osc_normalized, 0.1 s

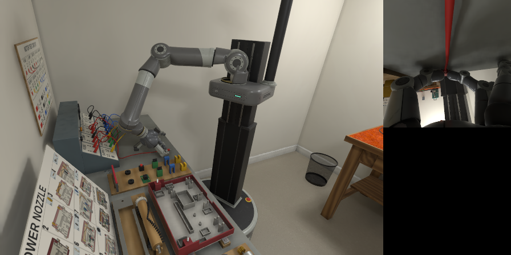R 384 -186 10, -65 24 -72, -49 -86 15, 5, tips 0 -18 157, 30 116 164, 0 10 160, -30 115 165. Base. Camera 1078 495 609, -73 -54 -43, -62 79 6

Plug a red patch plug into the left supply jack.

[-0.001, 0.001, 0.034, 0.000, 0.000, 0.000, 1.00, 0.000, 0.009, 0.001, 0.000, -0.015, 0.005, 0.000, 0.000, 0.000, 0.000, -0.017, 0.005, 0.000, 0.000, 0.000]
